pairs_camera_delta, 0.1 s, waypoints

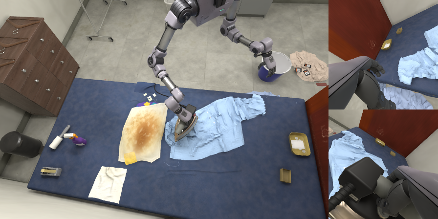R 162 68 1305, 8 42 91, 89 38 -26, 4, tips 16 31 122, 21 55 124, 5 46 120, -11 49 121, -31 61 109. L 768 -290 1382, 8 42 90, -57 -73 39, 75, tips 15 -2 124, 25 -92 125, 5 -92 125, -15 -91 122, -37 -91 108. Base. Camera 1418, -8 -42 -90

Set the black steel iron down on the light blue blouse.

R: position x=+29 y=+6 z=-15 rotation rx=+1.4 ry=+6.9 rz=+15.5 grip=-4 thumb thumb_x=+3 thumb_y=+30 thumb_z=-13 index index_x=-2 index_y=-20 index_z=-8 middle middle_x=+0 middle_y=-1 middle_z=+0 ring ring_x=+0 ring_y=-4 ring_z=-2 little little_x=+0 little_y=-3 little_z=-1 | L: position x=-1 y=+3 z=-2 rotation rx=-0.2 ry=+0.4 rz=-0.2 grip=+1 thumb thumb_x=+0 thumb_y=+0 thumb_z=+0 index index_x=+1 index_y=+0 index_z=+0 middle middle_x=+0 middle_y=-1 middle_z=+0 ring ring_x=+0 ring_y=+0 ring_z=+0 little little_x=+0 little_y=-1 little_z=-1
